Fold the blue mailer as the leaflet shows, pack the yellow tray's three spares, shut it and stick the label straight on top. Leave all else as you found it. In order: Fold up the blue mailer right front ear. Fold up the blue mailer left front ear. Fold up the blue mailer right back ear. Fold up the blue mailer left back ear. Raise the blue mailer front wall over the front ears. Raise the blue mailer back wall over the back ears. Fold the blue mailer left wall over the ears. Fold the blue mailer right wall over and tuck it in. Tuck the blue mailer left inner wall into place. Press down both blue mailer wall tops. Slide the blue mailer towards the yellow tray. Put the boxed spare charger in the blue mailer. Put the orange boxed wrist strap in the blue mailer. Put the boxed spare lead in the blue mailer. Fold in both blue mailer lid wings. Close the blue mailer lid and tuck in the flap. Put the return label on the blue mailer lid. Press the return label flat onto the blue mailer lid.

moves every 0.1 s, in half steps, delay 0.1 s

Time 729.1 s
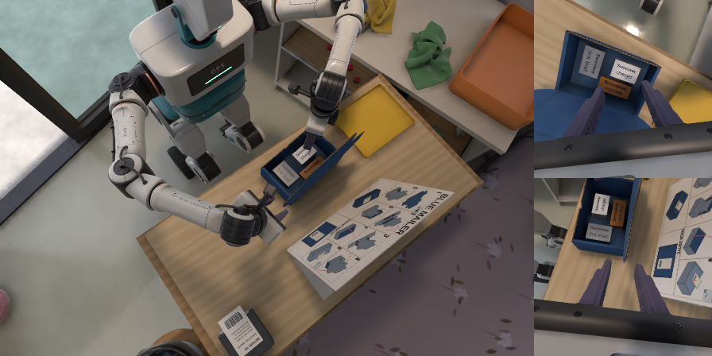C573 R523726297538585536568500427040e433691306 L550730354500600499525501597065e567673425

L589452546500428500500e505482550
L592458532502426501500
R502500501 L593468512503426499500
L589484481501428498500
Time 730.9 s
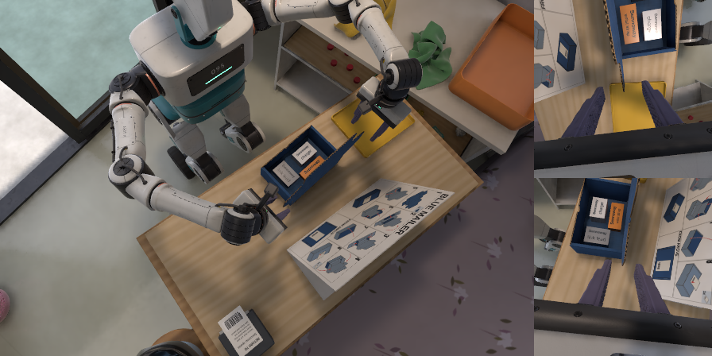C573 R524726298539585535567500426040e433691306 L586720354500600499432501574065e566673424

R524548519 L500560500
R528560524e503518495 L502572501e520516513
R526554523 L500562500
R515532515 L497536501500500500500
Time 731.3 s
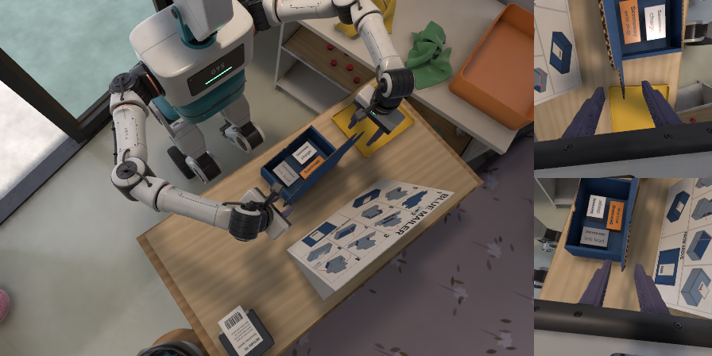C573 R527732300539585535568500426040e434694305 L586729354500600500432501574065e569676427

hold
L500500500
hold
hold
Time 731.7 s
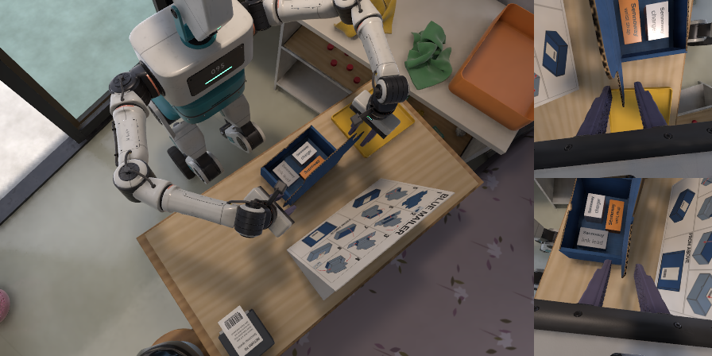C573 R530738303539585535567500426040e434696305 L586735354500600500432500574040e570677427

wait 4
L499500502
hold
hold
hold
R500502500500500500460 L500500500500500500460
hold
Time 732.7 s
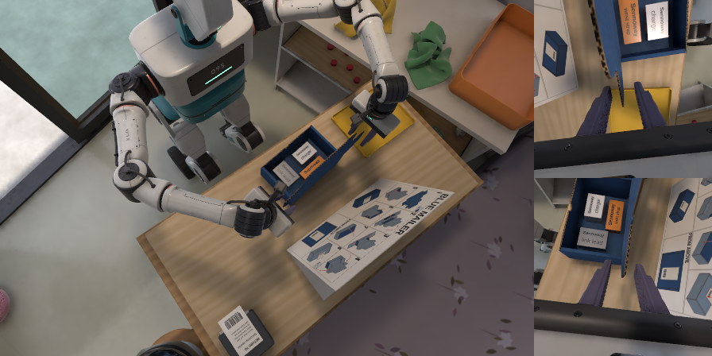C573 R530738303539585535567500426040e434696305 L586735354500600500432500574040e570677428

R500500500
hold
hold
hold
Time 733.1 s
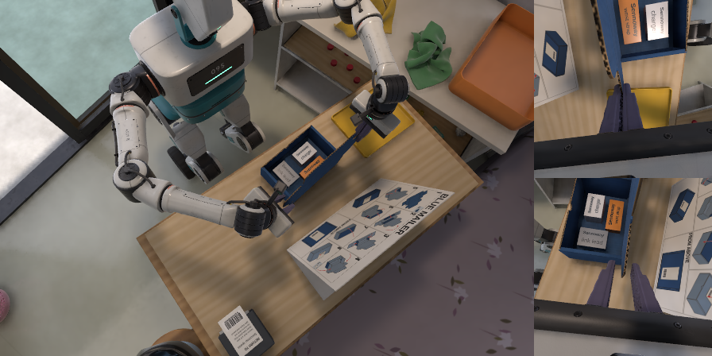C573 R530738303539585535567500426017e434696305 L586735354500600500432500574002e570677428

hold
hold
R498500504500510500500 L496500503500488500500
R493500510500532500500 L491500509500468500500
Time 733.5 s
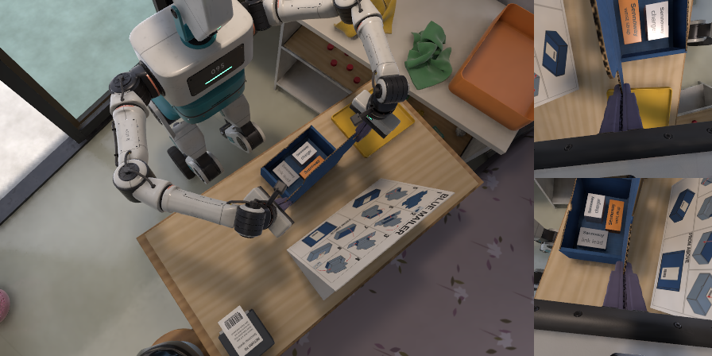C573 R530738303540585535567500426002e434696305 L586735354500600500431500573002e570677428

R488500519500552500500 L484500514500450500500
R487500525500564500500 L476500515500436500500
R490500528502570501500 L473500513502428501500e493480514
R492500532502572501500e465440520 L470500509501424503500e486478509
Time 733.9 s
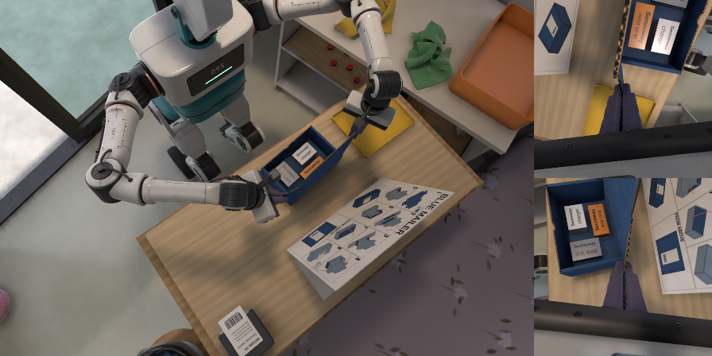C573 R527738307551584515531499405002e420692304 L582735357501600499408501540002e570675432

R499500533502574501500e491426531 L470500505502424501500
R503500533502574501500e518422539 L468500501502424501500
R507500533502574501500 L468500497502424501500
R511500531502576501500 L468500492502424501500e491494491
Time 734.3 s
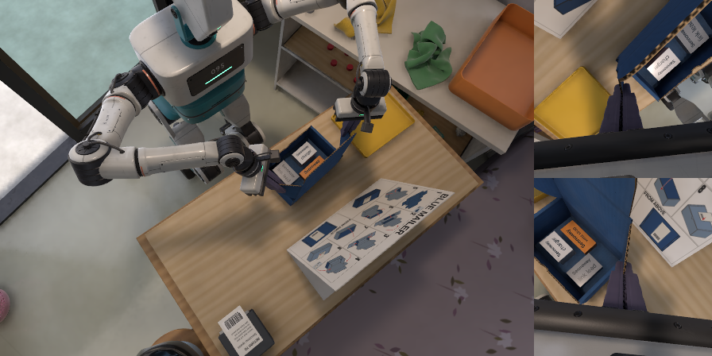C573 R527738313552584486475500403002e417678310 L575735358501600499401500483002e568670433

R515500528502574501500 L470500489502426501500e493498487
R517500524502568501500 L476500485500432500500
R517502520500556500500 L480502487498444499500
R505506516494532495500 L486504497492468494500
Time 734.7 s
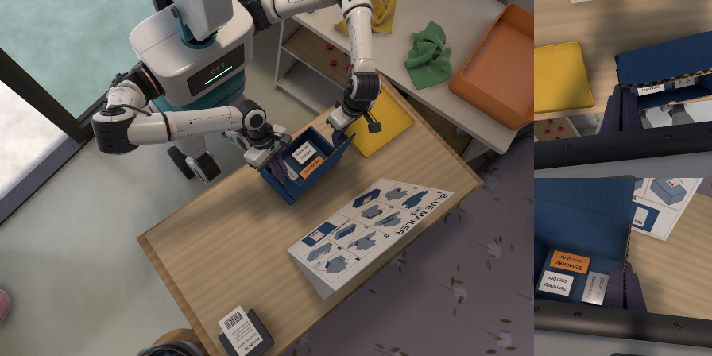C573 R530738319538584461429500430002e432663322 L569735355500600500424500435002e565668431

R495510513486510488500 L488510510484490487500
R488516514480500483500 L487516516479498480500e510488559
R485518515477500479500 L484518517475500478500e514496564
R485522515474502477500 L484522518473500474500e509496561
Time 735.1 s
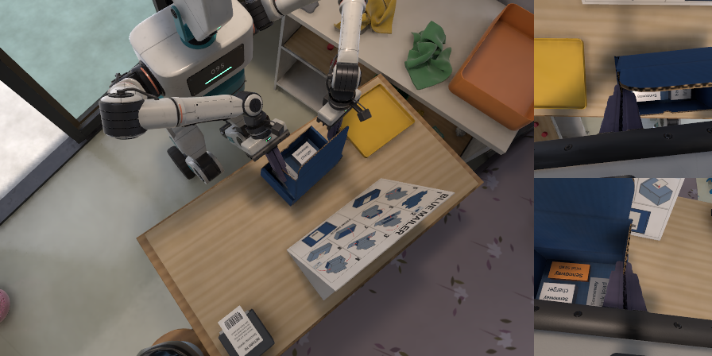C573 R529741322544573448423501436002e437659329 L566738357513598487430499428002e565665439

R485526515472502476500 L485526519473500474500e510500555
R486526513474502477500 L486528518472500476500e513508545
R490526511475502478500 L487526516474500477500e516516531
R491526509477502479500 L489526512475498478500e514518516
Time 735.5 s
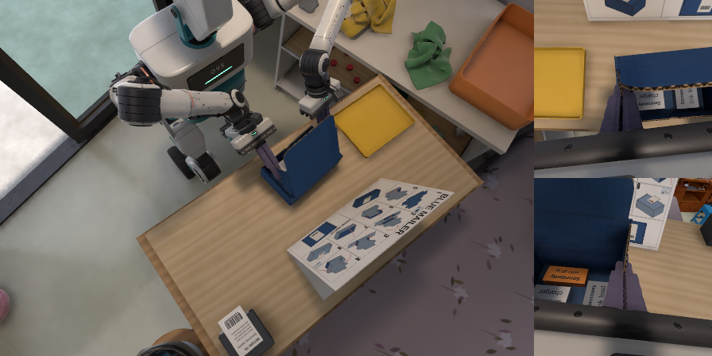C573 R526746325557550435424503435002e445657336 L563743361532589466429498429002e568665451

R494522508480502483500e569538516 L491522509480500483500
R497512505489502490500e539528502 L495514504489500492500
R499504502 L497504501
hold
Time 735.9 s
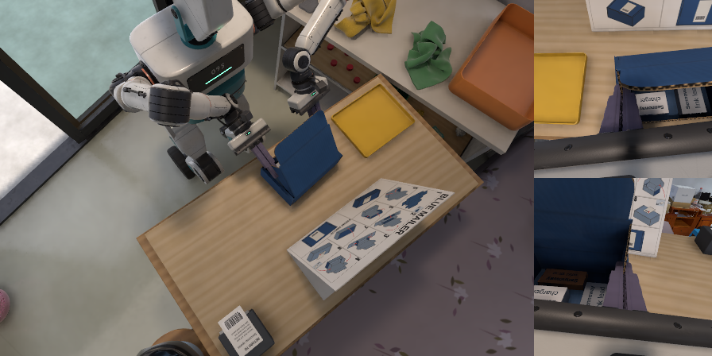C573 R525749327561535429424503435002e458664339 L561747363541579455429497429002e569667453

hold
L500502500500500500540
L500502500500500500540
L500502500502500501540
L500500500502500501540
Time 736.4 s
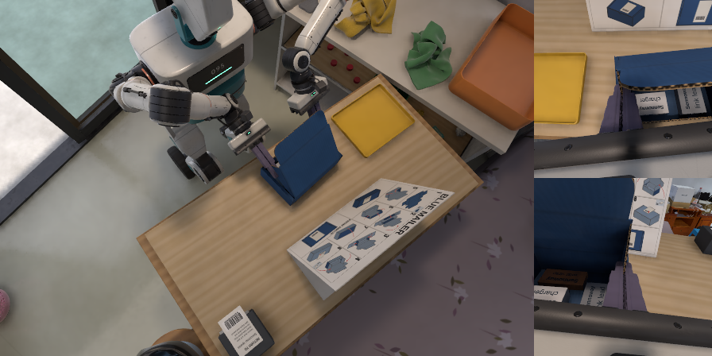C573 R525749327561535429424503435002e459664339 L561747363541579455429497429002e569667453

L500500500500500500540
L500500500500500500532
hold
hold
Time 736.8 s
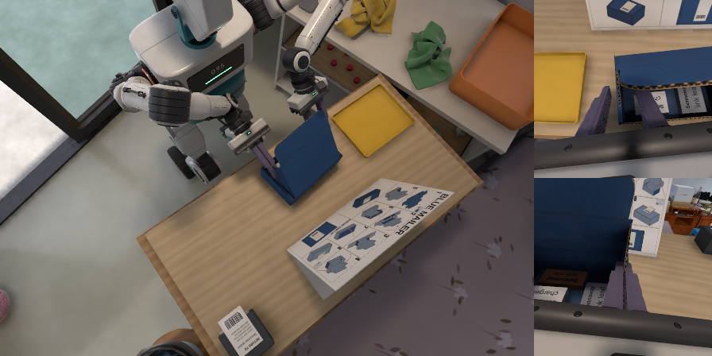C573 R525749327561535429424503435002e458664339 L561747363541580456429497429042e569667453

hold
hold
L496492503
L482460522
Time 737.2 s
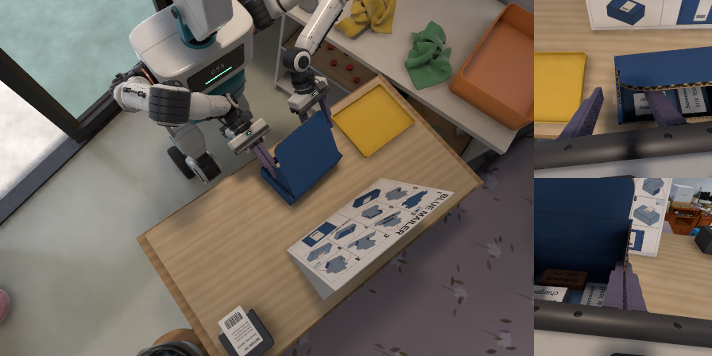C573 R525749327561535429424503435002e458664339 L561747363541580456429497429070e569667453

L472434540e497496548
L494434555e510518571
L526446563500502500500e523548586
L552450561503506499500e528568589
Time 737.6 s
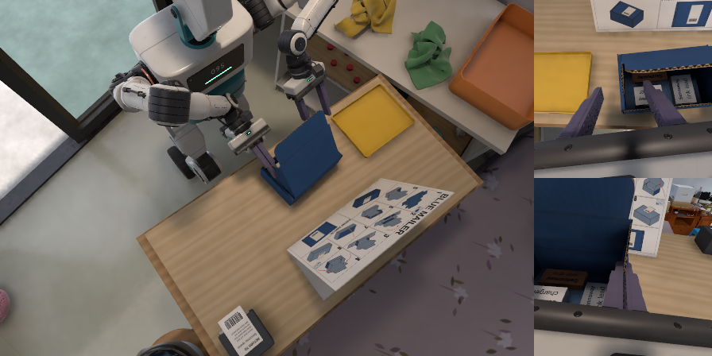C573 R525749327561535429424503435002e458664339 L558736370541580456429497429070e569668463

L561450548508516497500
L549442514519536494500
L528434481528554490500
L504438462532564487500
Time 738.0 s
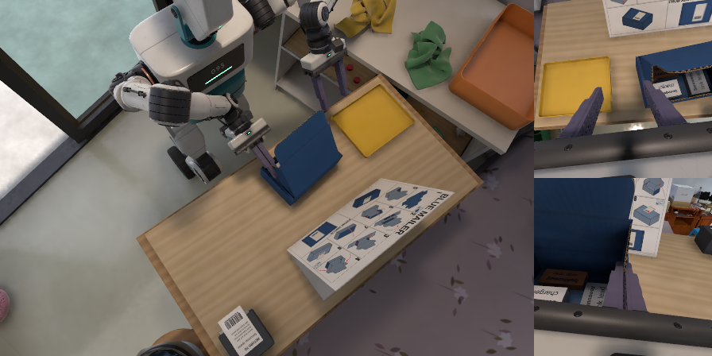C573 R525749327561535429424503436002e458664339 L568724380536582455419503441070e573680478

L487446452532566487500
L473452448532568487500e484450422
L465458446532568487500e479452415
L463462445532568487500e477460407
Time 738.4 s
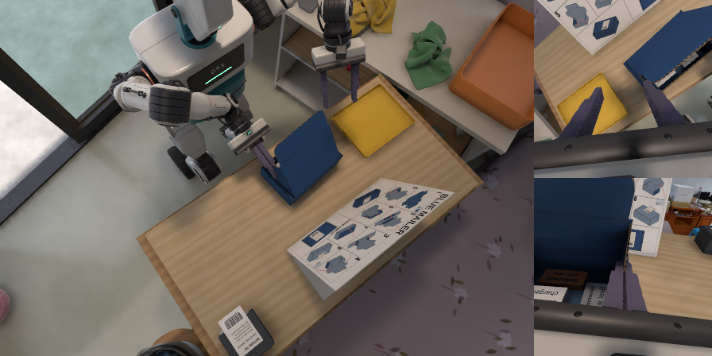C573 R525749327561535429424503436002e459664339 L566711370522590462402519489070e571671465

L463468445532568487500e467464404
L462478444530568486500e461470403
L460494447529566488500e464482405
L462526456525556491500
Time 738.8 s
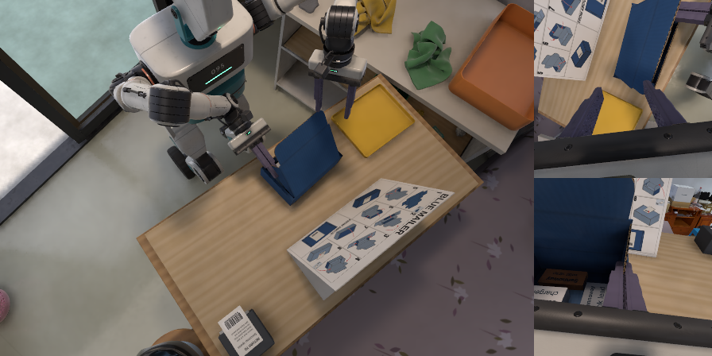C573 R525749327561535429424503436002e458664339 L558704358514596476413524544070e565663444

L470556466518542491500
L483566484509522496500
L490560502
L486550518
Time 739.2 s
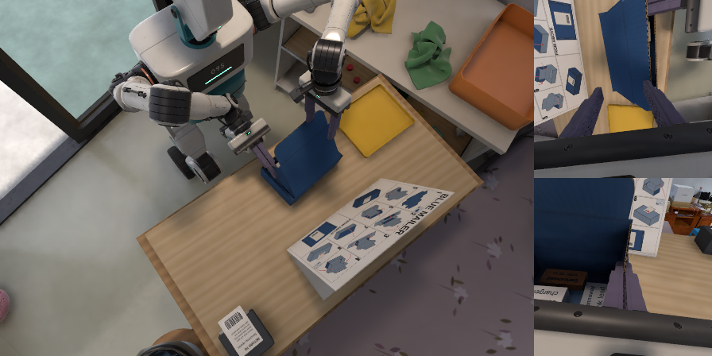C573 R525749327561535429424503435002e459664339 L551714350513598486433519572070e562665430

L481548524500500500500
L483554520
L487558516500500500500
L496558507498500499500
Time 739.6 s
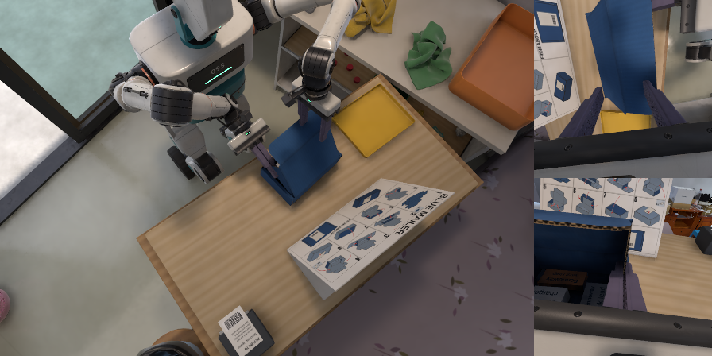C573 R525749327562534429424504435002e459664339 L548724354513598486434519572070e566668433

L505554498498500499500
L511546492
L512534490
L506520492
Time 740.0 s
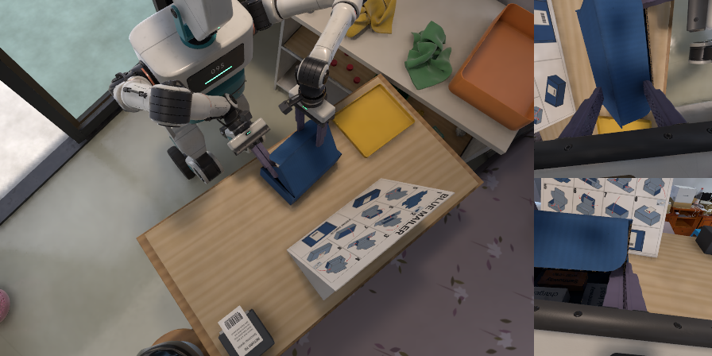C573 R525749327562535430424504435002e459664339 L548735354514598485434520572070e569671433

hold
hold
R501502498501502503510 L503502499
hold
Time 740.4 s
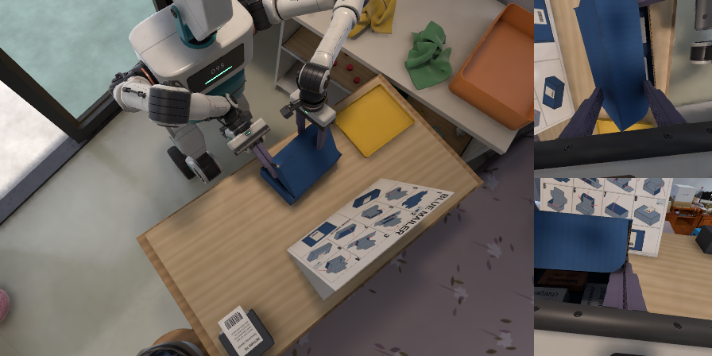C573 R525749327562535430424504435002e458664339 L549737353513598485434520572070e569672432

hold
hold
R499500502
R485492519e497506489
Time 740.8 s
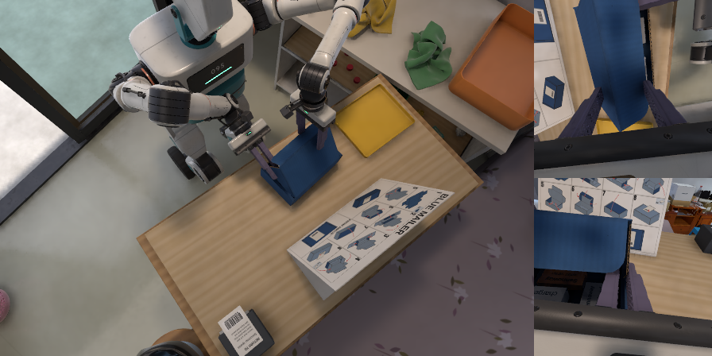C573 R525749326561536429424503436012e458664339 L549737353513598485434520572070e569672432

R463478544e492504489
R447474538509500509500
R438476511526500525500
R447486477540498532500
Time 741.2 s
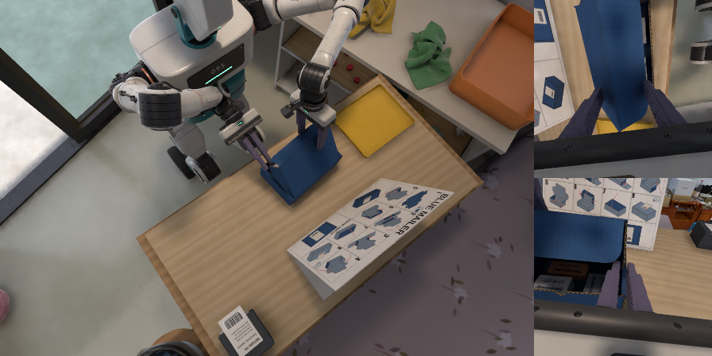C573 R516745333559543431423502436012e454662336 L549737353513598485434520572070e569672432

R467498451547494531500 L501502498499500497500
R492508437551492527500
R524514432553486519500
R550518427552482509500
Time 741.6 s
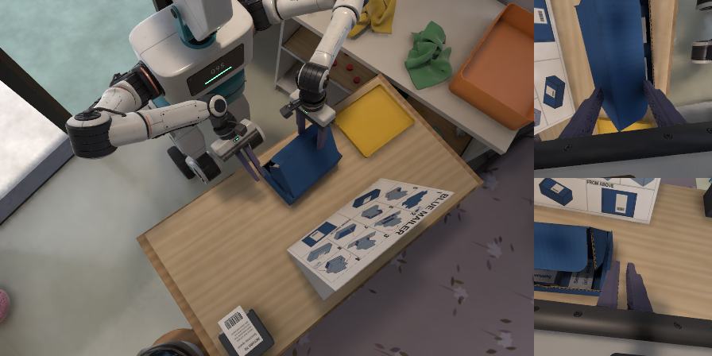C573 R511745322548576456425509434012e420664320 L549737353514598485434521572070e569672432

R560520423552484504500
R564520430549484505500
R565520441546484503500
R562520451541486503500
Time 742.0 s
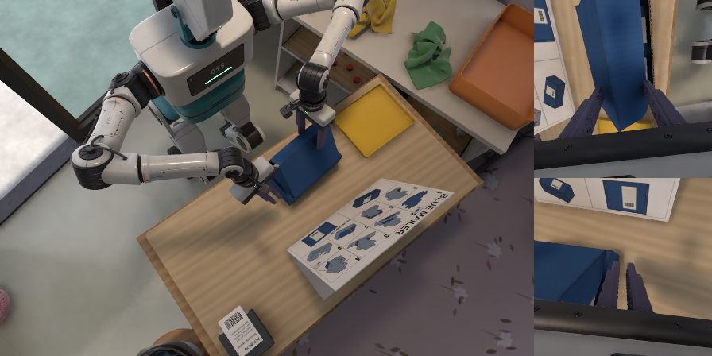C573 R522749308547588489431529433012e416680308 L549737353514598485434521572070e569672432

R561520469538486504500
R565520489535488502500
R567520501533490501500
R571522528529492501500
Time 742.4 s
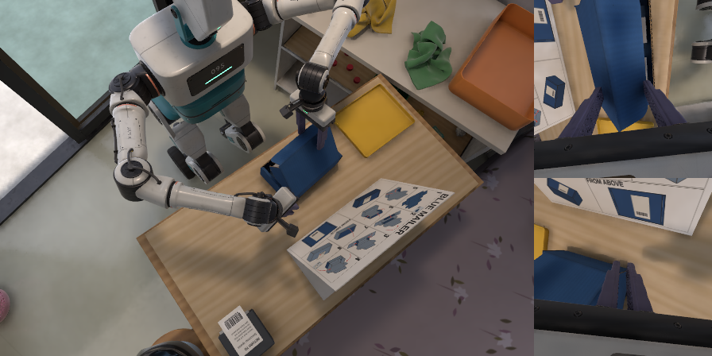C573 R538753302543587525437548439012e434694305 L549737353514598485434521572070e569672432

R574524557521494502500
R569530570513496500500
R559538569509498500500
R541542560
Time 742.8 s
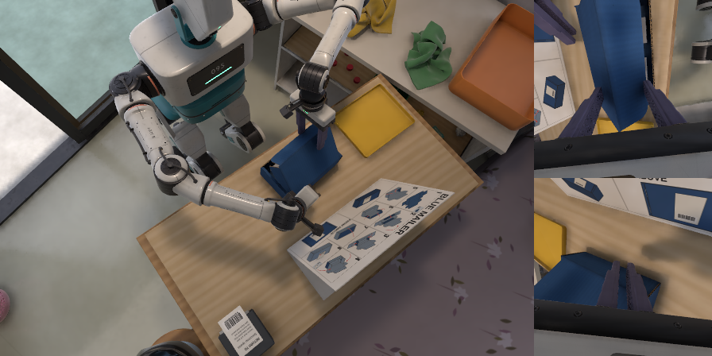C573 R551758312540583539439556444012e454703311 L549737353514598485434521572070e569672432

R523540551501500498500
R508526531
hold
hold
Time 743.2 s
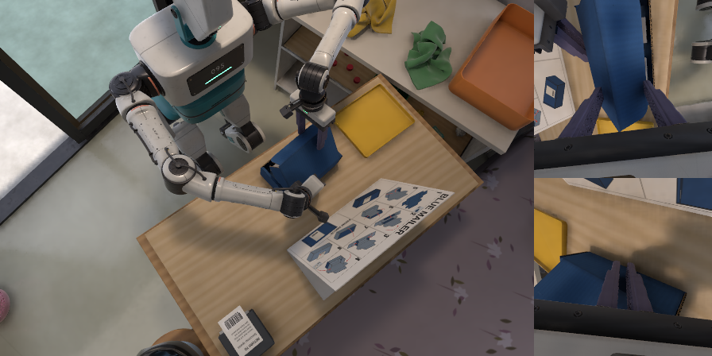C573 R557766324540582541440558444012e457707313 L549737353514598485434521572070e569672432

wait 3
R501500498
hold
hold
R498500499 L497518501500500500500
R498500499500502500500 L497536501502502501500
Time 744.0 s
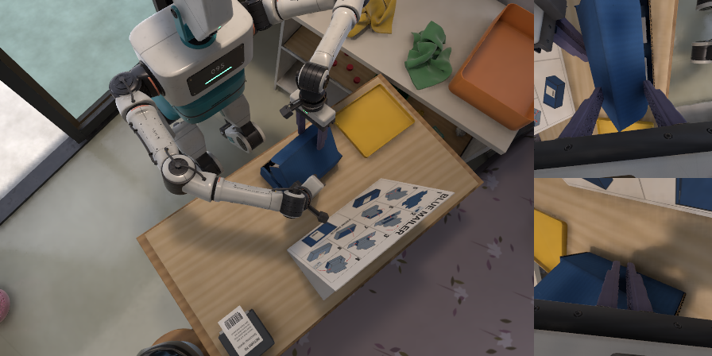C573 R557766323540582541440558444012e457707313 L549737353514598485434521572070e569672432

R499500497 L498544499504502505500
L502544496506500505500
L503542499
L499536502500500500500
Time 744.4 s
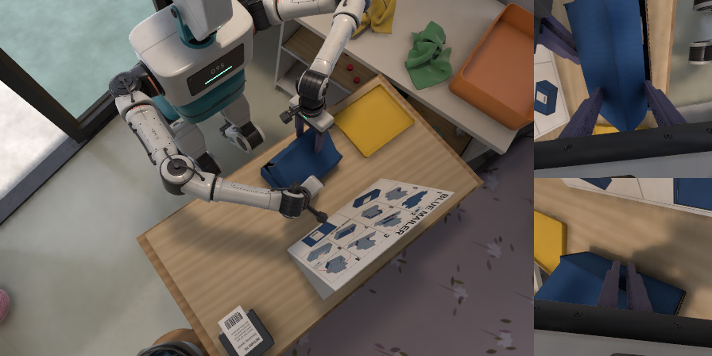C573 R557766323541582541439558445012e457707312 L549744353512598487434517573070e571676431

L496530507496500498500
L494530508
L496528507504500502500
L497524505508500506500
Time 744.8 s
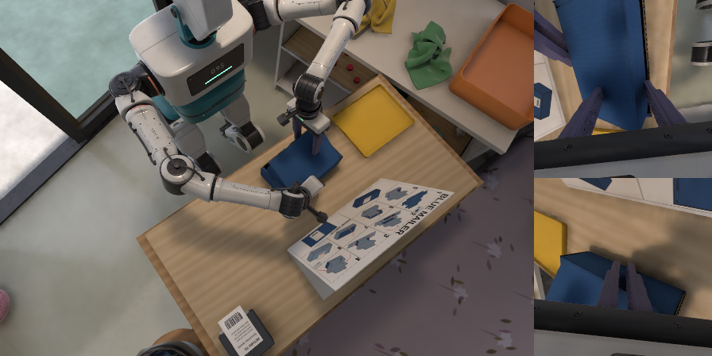C573 R557766323541582541440558445012e457707312 L548750354513598485434520573071e572677431

L495522506514500512500
L493522510520500517500
L493522510523500521500
L494522508521500520500
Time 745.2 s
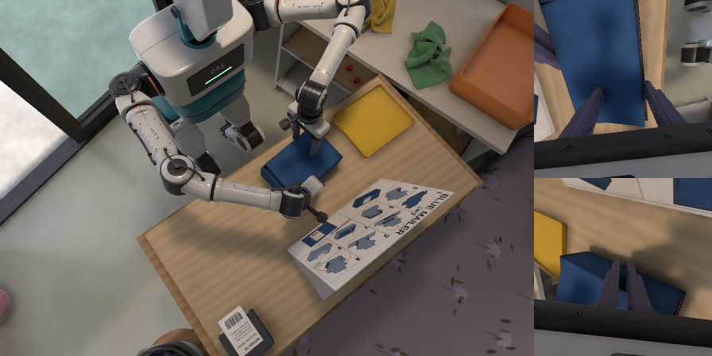C573 R557766323541582541439558445012e457707312 L547754355506600494434509574070e572680429

R500500500 L495518506517500516500
L497514505511498508500
L498510504507500504500
hold
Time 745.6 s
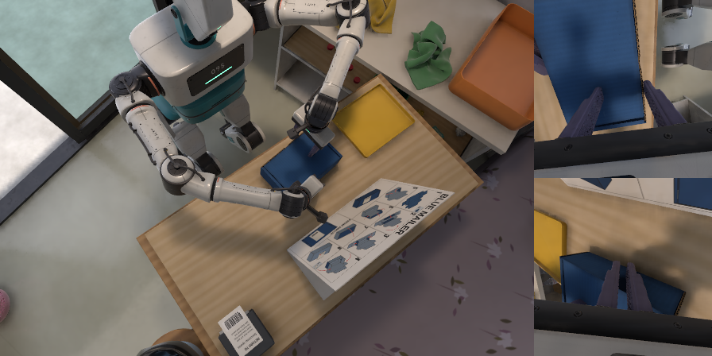C573 R557766323541582541439558445012e456707312 L546756356495600505433494574070e573684424

hold
R493474478 L498484504
R486446457 L498460504e490480502
R474432455e489464499 L498444499
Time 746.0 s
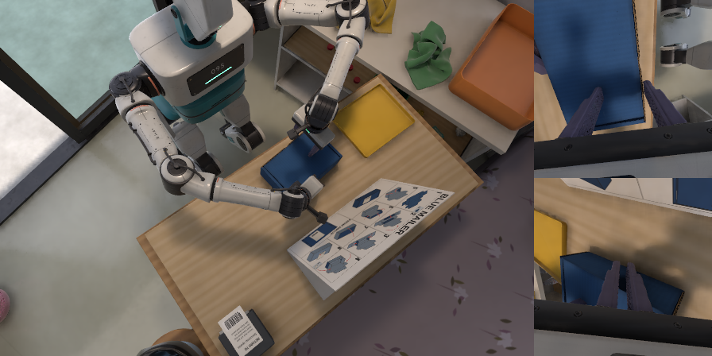C573 R556764321541582541439558445012e456706312 L546755357495600506433492574070e572684424

R465432464 L500444500
R462434464 L500466500
R464440470
R478462482
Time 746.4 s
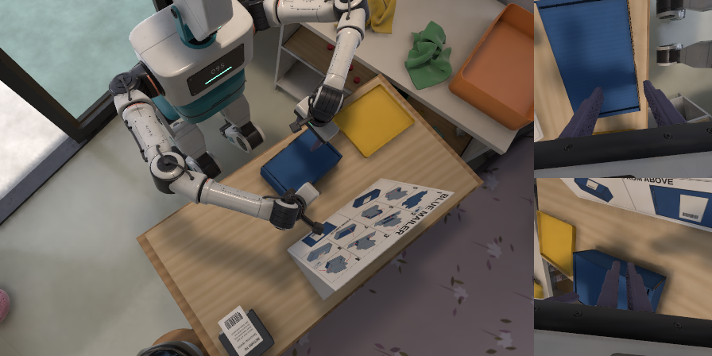C573 R551751313541582541439558445012e452699311 L546745357494600506433492574070e570679425

hold
hold
L500500500
hold
